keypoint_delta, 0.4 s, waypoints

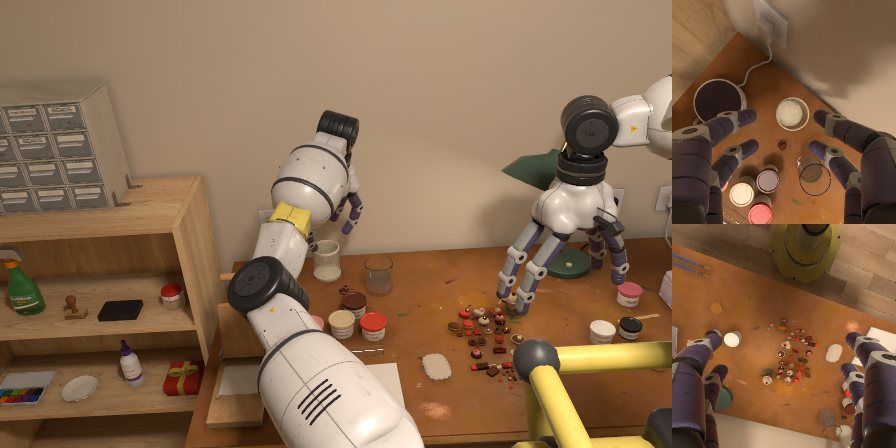R 419 689 913, 1 100 0, -94 0 -34, 202, tips 29 -117 235, 29 116 235, -29 116 235, -29 -116 235. L -82 776 1324, -17 95 26, 77 -4 64, 93, tips 29 61 235, 29 -58 235, -29 -58 235, -29 58 235. Camera 958, -3 50 87, 100 6 0

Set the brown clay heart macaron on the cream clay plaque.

R501500500498501499498498499 L505532537485502499494494503t500496500i500501500m500501500r500499500
